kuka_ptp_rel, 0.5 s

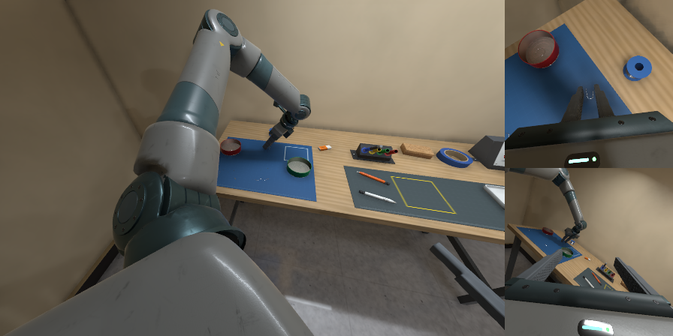R joints 28 23 -6 143 -104 69 -25, 476 -40 244, 36 93 -7, 87 -31 38, 128. L joints -53 130 21 98 91 -74 145, 535 589 16, -16 46 -87, 95 32 0, 27. Torso joints 586. Camera 100 69 513, 40 60 -70, 83 -55 0

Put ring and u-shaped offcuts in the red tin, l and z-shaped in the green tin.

L: PTP_REL {A1 0.27, A2 0.11, A3 0.02, A4 -0.05, A5 0.20, A6 -0.29, A7 -0.10}
L: GRIP(13.5)
